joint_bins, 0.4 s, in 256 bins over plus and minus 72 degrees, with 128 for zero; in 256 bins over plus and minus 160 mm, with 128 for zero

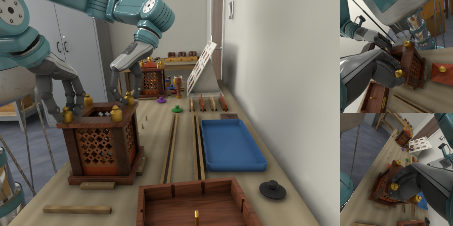R joints 46 41 -71 124 54 -61 -1, 317 -52 999, 0 -1 -100, 24 97 -1, 24, tips 16 27 124, 25 66 125, 7 67 125. L joints 70 18 -82 66 107 -82 -92, 431 61 999, 1 2 -100, 70 71 2, 24, tips 17 -27 124, 24 -67 125, 6 -67 126. Torso joints 451. Base. Camera 590 -494 1153, -9 94 -34, 100 8 -5

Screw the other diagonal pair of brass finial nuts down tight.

145 112 122 97 184 104 34 68 128 127 128 127 129 128 128 129 128 124 153 124 172 95 176 222 70 128 128 128 128 127 128 128 128 128 127 128 128 128
